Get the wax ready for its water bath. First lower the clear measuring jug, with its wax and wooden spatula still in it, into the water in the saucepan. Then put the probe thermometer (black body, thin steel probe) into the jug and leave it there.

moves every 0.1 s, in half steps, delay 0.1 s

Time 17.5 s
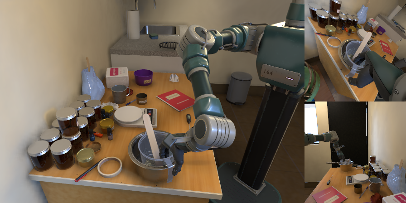C529 R518615357484599493461500592049t515515624i524579625m506579626r490541559l478541553e541538413

R502476501r500500504l500500503
R503448503r500500502l500500502
R512428528500508500500r500500502
R526430565502518499500t500501500i500499500m501498499r500499502l501499502e474444552
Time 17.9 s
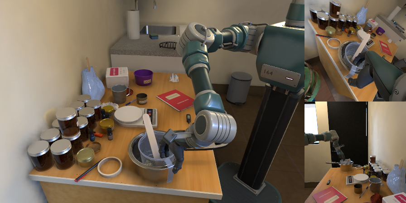C529 R519609358484599493461500592052t515514624i524580625m506580626r490541564l478540558e540533415

R532450593501534498500m501499499e466454562
R535478602501552496500t501508500i499496500m500496499e468472560
R537498602503562495500t500503500i500497500m500497500e473478558
R536506600502564493500t500506500i500497500e472486560
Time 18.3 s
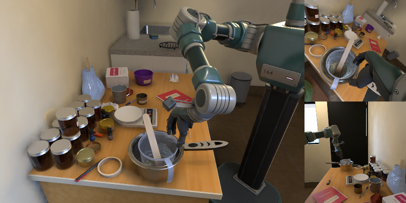C529 R525601376485599497488501599045t515517624i524578625m506578625r490540566l478539559e533524428

R536508600502564493500t500499500i500500501m500500501e468494574
R535508602500566494500t500503500i500498500m500499500
R537508602500566494500t500499500i500499500m500499500
R537508602500566494500
